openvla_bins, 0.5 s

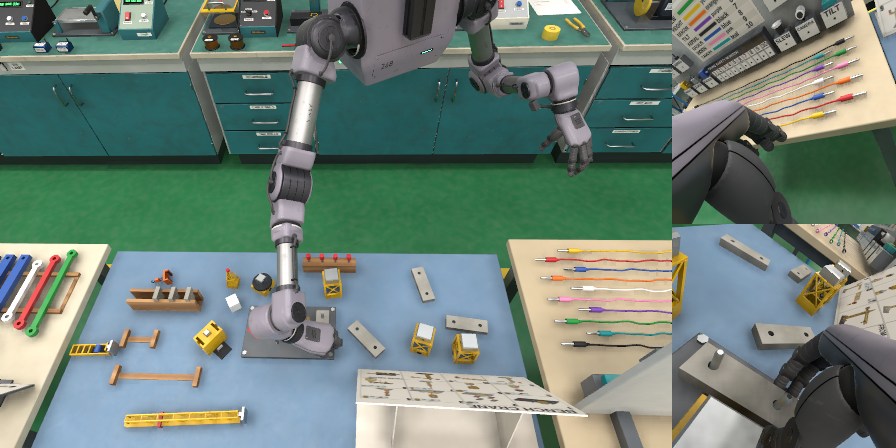R -39 315 1093, 4 56 83, 100 0 -5, 36, tips 14 21 124, 23 72 126, 5 72 125, -12 43 56, -28 40 51. L 634 -185 1173, 4 62 78, -47 -68 56, 96, tips 15 12 123, 26 -105 124, 5 -106 125, -16 -106 122, -40 -102 103. Base. Camera 1802, -4 -62 -79

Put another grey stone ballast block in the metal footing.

134 109 101 133 150 166 132 128 123 129 129 132 128 128 132 128 128 126 135 128 126 134 128 128 128 128 128 128 255 128 128 128 128 128 128 128 128 128 128 128 128 128 128 128 128 128 128
